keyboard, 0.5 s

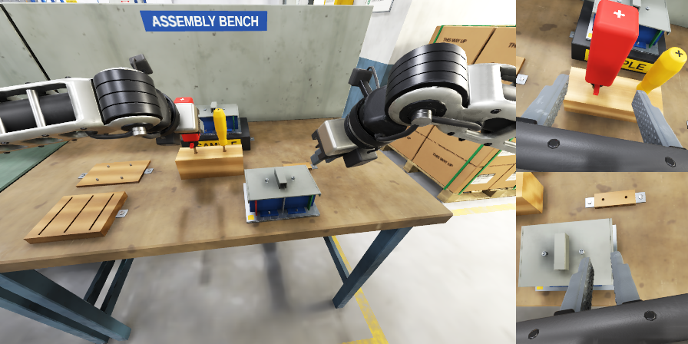R 135 221 323, -17 81 57, 96 0 28, 21. L -176 197 406, -9 57 81, 99 0 11, 72. Base. Camera 373, 0 63 78, 100 0 0

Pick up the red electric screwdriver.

R> d103 r8 s20 i14 q8 j5 L> d1
